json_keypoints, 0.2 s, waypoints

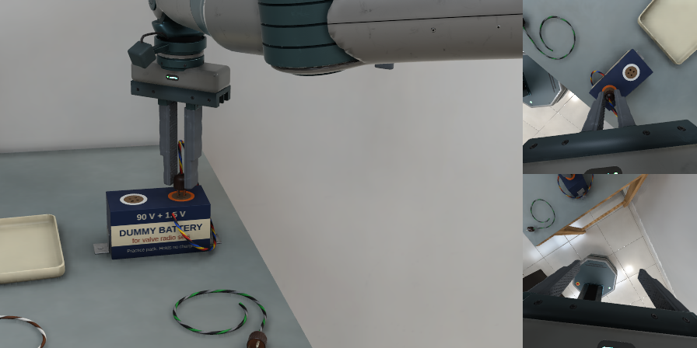R 509 -119 288, 0 0 -100, 0 -100 0, 128. L 759 58 105, 0 0 -100, 100 4 0, 21. Camera 252 971 541, 36 -85 -38, -91 -40 4
{"right": {"points": [508.9, -119.3, 407.6, 508.7, -45.3, 287.6, 508.6, -193.3, 287.6]}, "left": {"points": [759.6, 57.9, 225.2, 779.3, 58.3, 105.1, 738.7, 56.7, 105.3]}}

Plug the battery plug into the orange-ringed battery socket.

{"right": {"points": [508.6, -119.4, 407.7, 508.6, -45.5, 287.6, 508.5, -193.5, 287.7]}, "left": {"points": [759.9, 58.1, 221.0, 769.5, 58.1, 101.0, 749.4, 57.3, 101.0]}}
